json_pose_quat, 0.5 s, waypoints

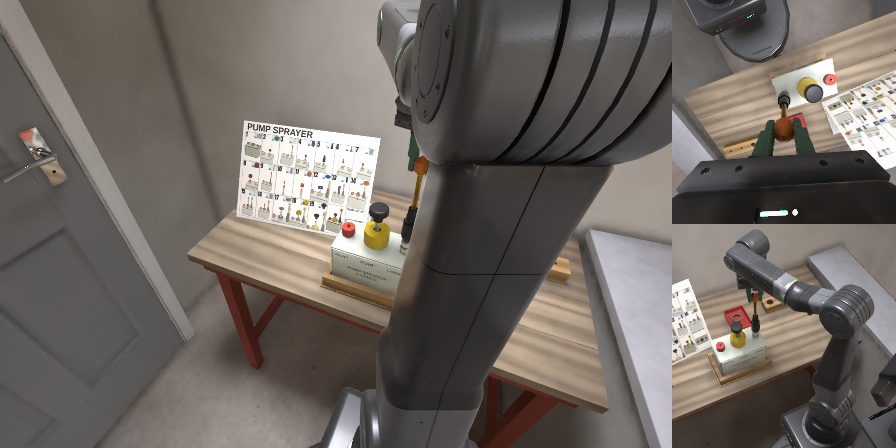R 451 95 362, 0 0 -100, 24 97 0, 25. Base. Camera -92 34 676, 69 30 -66, 40 -92 0
{"arm": {"position": [0.451, 0.095, 0.362], "rotation": [0.001, 0.123, 0.992, -0.001], "gripper": 0.025}, "base": [0.000, 0.000, 0.000]}

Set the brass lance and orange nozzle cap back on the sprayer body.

{"arm": {"position": [0.453, 0.096, 0.347], "rotation": [-0.001, 0.120, 0.993, 0.001], "gripper": 0.000}, "base": [0.000, 0.000, 0.001]}
